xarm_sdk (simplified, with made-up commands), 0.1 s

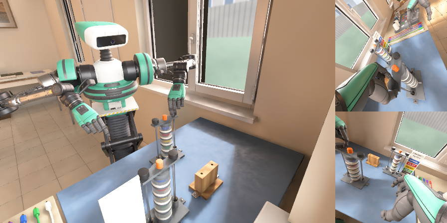R 416 -87 234, -10 31 -94, 94 34 1, 49, tips 15 3 124, 15 90 125, 6 44 75, -10 40 66, -22 39 59. L 417 239 249, 0 0 -100, -78 63 0, 14, tips 16 -27 124, 16 -68 125, 6 -44 64, -9 -41 57, -21 -41 52. Base. Camera 1095 -55 583, -85 33 -41, 38 92 -5
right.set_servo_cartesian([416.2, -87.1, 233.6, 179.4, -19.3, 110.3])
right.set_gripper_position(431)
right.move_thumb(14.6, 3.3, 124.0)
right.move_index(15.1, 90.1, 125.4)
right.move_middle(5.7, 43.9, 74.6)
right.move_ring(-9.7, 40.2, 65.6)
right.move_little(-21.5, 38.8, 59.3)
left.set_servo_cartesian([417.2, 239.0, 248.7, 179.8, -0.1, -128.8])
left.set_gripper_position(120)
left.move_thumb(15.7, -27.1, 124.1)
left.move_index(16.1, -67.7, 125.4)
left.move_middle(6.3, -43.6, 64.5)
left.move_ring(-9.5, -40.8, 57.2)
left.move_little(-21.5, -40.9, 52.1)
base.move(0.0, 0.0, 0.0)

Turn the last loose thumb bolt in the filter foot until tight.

right.set_servo_cartesian([415.7, -87.1, 233.6, 179.4, -19.2, 110.3])
right.move_thumb(14.7, 3.4, 124.0)
right.move_index(15.2, 90.3, 125.4)
right.move_middle(5.7, 44.0, 74.7)
right.move_ring(-9.7, 40.2, 64.9)
right.move_little(-21.4, 38.9, 59.3)
left.set_servo_cartesian([417.8, 240.2, 250.5, 179.7, -0.2, -154.6])
left.set_gripper_position(0)
left.move_thumb(16.4, -45.1, 118.1)
left.move_index(18.3, -46.6, 118.5)
left.move_middle(6.3, -44.6, 62.9)
left.move_ring(-10.0, -41.3, 56.7)
left.move_little(-21.3, -41.3, 51.8)
base.move(0.0, 0.1, 0.0)
